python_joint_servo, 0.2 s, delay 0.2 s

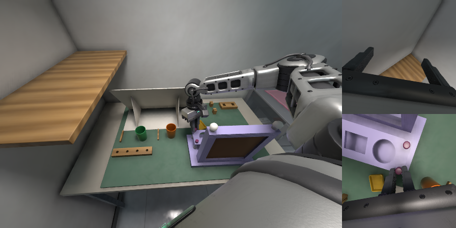R joints 83 62 -107 103 -89 80 -142, 359 -308 122, -26 -1 -97, -6 100 0, 15. L joints 151 8 -105 45 -92 88 -134, 534 145 805, 85 27 -45, 30 -95 0, 110. Torso joints 481. Base. Head -29 46. Camera 111 -39 576, 61 -33 -72, -48 -88 0
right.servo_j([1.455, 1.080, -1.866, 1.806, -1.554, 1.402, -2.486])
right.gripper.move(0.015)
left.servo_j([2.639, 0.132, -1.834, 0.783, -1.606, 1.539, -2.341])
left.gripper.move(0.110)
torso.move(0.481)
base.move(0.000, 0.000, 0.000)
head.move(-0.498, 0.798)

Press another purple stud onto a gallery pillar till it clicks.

right.servo_j([1.437, 1.077, -1.869, 1.799, -1.570, 1.374, -2.487])
right.gripper.move(0.000)
